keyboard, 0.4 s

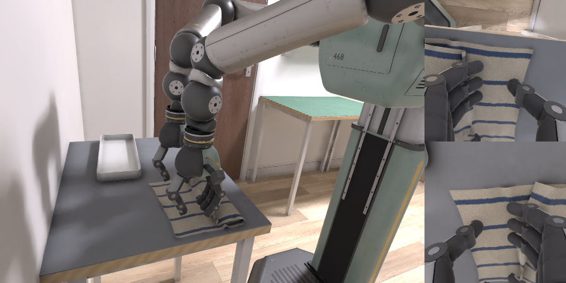R -66 336 606, 1 100 0, 91 0 41, 30, tips 0 -25 145, 23 23 147, 0 23 147, -23 23 147. L -9 337 474, 0 100 0, -91 0 -41, 31, tips 0 25 145, 23 -24 147, 0 -24 147, -23 -23 147. Base. Camera 380, 3 36 93, 100 -9 0

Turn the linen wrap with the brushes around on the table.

R> d5 r3 s5 q6 z9 thumb 0 -5 0 index 0 5 0 middle 0 5 0 ring 0 5 0 L> d11 r5 s11 z9 thumb 0 5 0 index 0 -5 0 middle 0 -5 0 ring 0 -5 0
